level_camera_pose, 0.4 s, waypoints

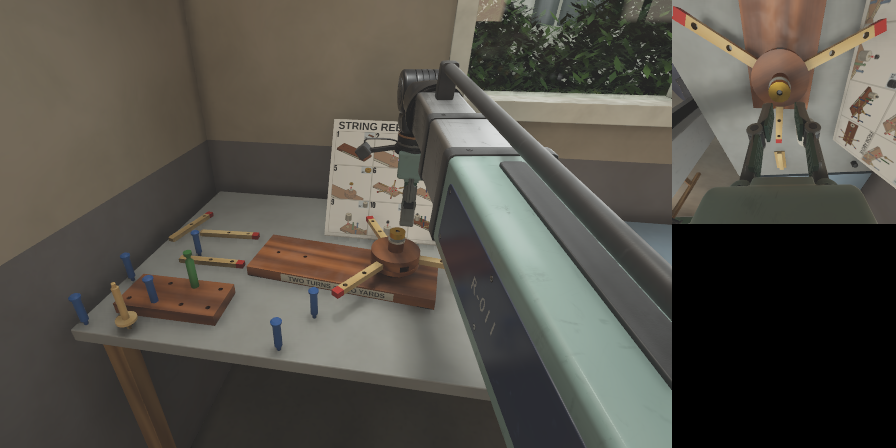R 139 333 631, -1 100 0, 20 0 98, 27. Base. Camera 494, 0 49 87, 100 0 0
R535583408499600500520500598027 B500500500

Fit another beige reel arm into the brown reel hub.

R498588424497600501479499598030
